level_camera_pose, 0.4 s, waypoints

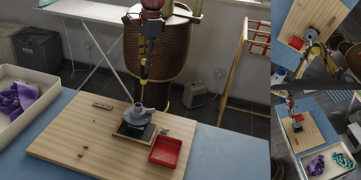R 55 463 790, -3 100 0, -29 -1 96, 31. Camera 759, 2 59 81, 100 -4 0
R514616448497600500471499596031

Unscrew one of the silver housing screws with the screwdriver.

R513616447498600502562499578000
